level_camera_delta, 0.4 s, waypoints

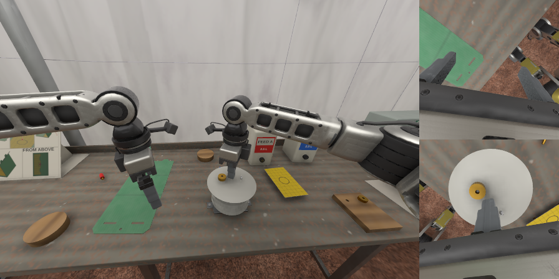R 69 309 336, 0 100 0, 42 -1 91, 0. L -147 276 260, 8 100 4, 44 0 -90, 110. Base. Camera 458, 0 48 88, 100 0 0

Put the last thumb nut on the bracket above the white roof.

R567480501499510500541 L500500500
